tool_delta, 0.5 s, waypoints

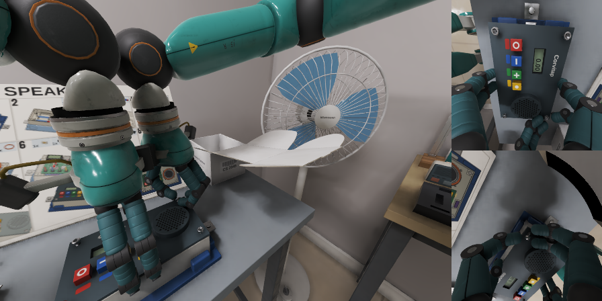R -90 201 238, 7 100 6, 95 -5 -32, 13, tips 0 -15 129, 12 14 131, -12 14 130. L -128 197 152, 2 100 0, -58 1 81, 97, tips 0 59 145, 12 -55 147, -12 -55 146. Base. Head -46 22. Camera 255, 0 37 93, 100 0 0

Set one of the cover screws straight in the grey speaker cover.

R502501501500500500501t500499501i500500500m500501501 L500500501501500500485t500454494i500537498m500531498 B500500500
